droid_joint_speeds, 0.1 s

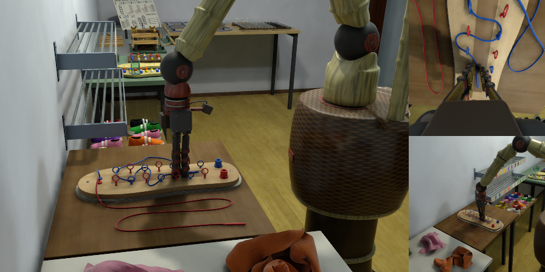R joints -22 24 36 84 0 36 6, 572 223 42, -1 0 -100, 28 -96 0, 15. Torso joints 202. Camera 576 1277 556, -6 -93 -37, -100 7 1

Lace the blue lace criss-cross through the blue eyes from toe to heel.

[0.00, 0.02, 0.00, -0.01, -0.02, -0.01, 0.03, 0.95, 0.000]
